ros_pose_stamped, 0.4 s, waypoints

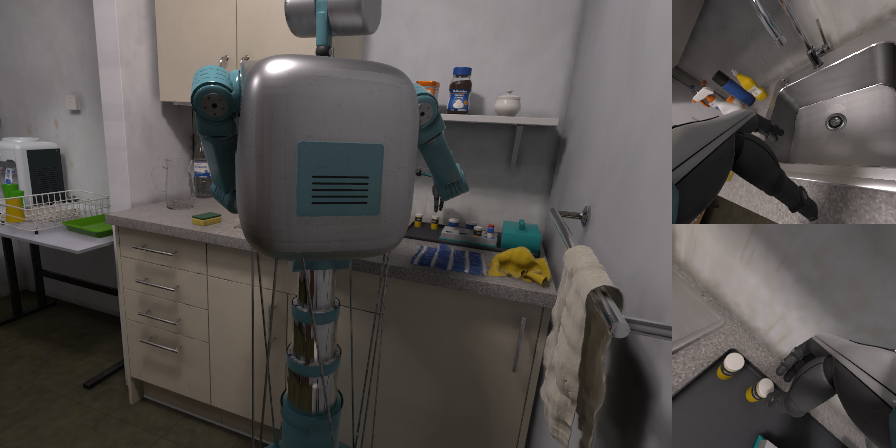R 485 -596 386, -1 0 -100, 80 -60 -1, 28, tips 16 25 124, 21 68 125, 4 69 125. L 408 -39 436, 0 0 -100, -100 0 0, 96, tips 15 12 123, 21 -106 124, 4 -106 125. Base. Camera -947 229 706, 93 -27 -25, -26 -96 5
right_pose: {position: {x: 0.4853, y: -0.5961, z: 0.3857}, orientation: {x: -0.895, y: -0.446, z: 0.004, w: 0.001}}
right_gripper: {position: 0.0284}
right_thumb: {thumb_x: 0.0156, thumb_y: 0.0252, thumb_z: 0.1243}
right_index: {index_x: 0.0213, index_y: 0.0682, index_z: 0.1251}
right_middle: {middle_x: 0.0042, middle_y: 0.0688, middle_z: 0.1253}
left_pose: {position: {x: 0.4082, y: -0.0387, z: 0.4362}, orientation: {x: -0.707, y: 0.707, z: 0.000, w: 0.000}}
left_gripper: {position: 0.0960}
left_thumb: {thumb_x: 0.0151, thumb_y: 0.0119, thumb_z: 0.1231}
left_index: {index_x: 0.0212, index_y: -0.1056, index_z: 0.1243}
left_middle: {middle_x: 0.0041, middle_y: -0.1062, middle_z: 0.1253}
base: {forward: 0.0000, left: 0.0000, turn_left: 0.000}

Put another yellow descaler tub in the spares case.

right_pose: {position: {x: 0.4893, y: -0.5946, z: 0.3787}, orientation: {x: -0.897, y: -0.443, z: 0.001, w: 0.000}}
right_gripper: {position: 0.0287}
right_thumb: {thumb_x: 0.0158, thumb_y: 0.0249, thumb_z: 0.1243}
right_index: {index_x: 0.0213, index_y: 0.0683, index_z: 0.1250}
right_middle: {middle_x: 0.0042, middle_y: 0.0689, middle_z: 0.1253}
left_pose: {position: {x: 0.4080, y: -0.0389, z: 0.4363}, orientation: {x: -0.707, y: 0.707, z: 0.000, w: 0.000}}
base: {forward: -0.0003, left: 0.0002, turn_left: 0.000}
